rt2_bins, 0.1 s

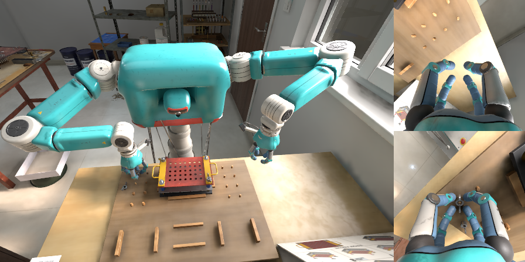R 290 -190 30, -1 0 -100, 100 5 -1, 24, tips 0 -18 123, 19 0 123, 0 19 123, -19 0 123. L 357 291 143, 0 0 -100, -99 -14 0, 27, tips 0 20 123, 20 0 123, 0 -20 123, -20 0 123. Base. Camera 767 -1 671, -73 10 -67, 12 99 1

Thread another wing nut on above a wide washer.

0 128 128 128 128 128 128 224 128 129 128 128 128 128 128 128 128 128 128 128 128 128 128 128 128 128 201 128 128 128 128 128 128 128 128 128 128 128 128 128 128 128
